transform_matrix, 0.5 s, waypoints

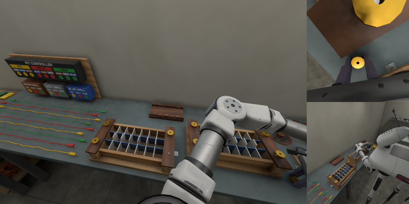R 526 -512 874, 0 0 -100, 96 -29 0, 29. Base. Camera 254 16 1410, 77 15 -63, 19 -98 0
matrix: 0.294 0.956 -0.001 0.526 0.956 -0.294 0.003 -0.512 0.003 -0.002 -1.000 0.874; gripper: 0.029
base: 0.000 0.000 0.000

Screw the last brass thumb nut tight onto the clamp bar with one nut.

matrix: 0.294 0.956 -0.001 0.526 0.956 -0.294 0.004 -0.512 0.003 -0.002 -1.000 0.906; gripper: 0.000
